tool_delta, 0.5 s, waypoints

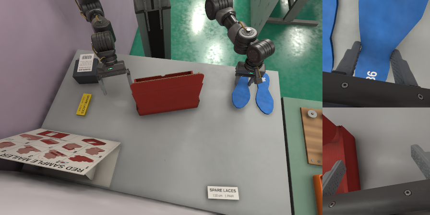R -234 677 385, 11 80 -59, -98 0 -18, 110. L 356 753 448, 4 100 -6, -98 5 21, 50. Base. Camera 798, -5 92 40, 100 6 0

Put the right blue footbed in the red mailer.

R499500499500500500500 L496529418530527542490
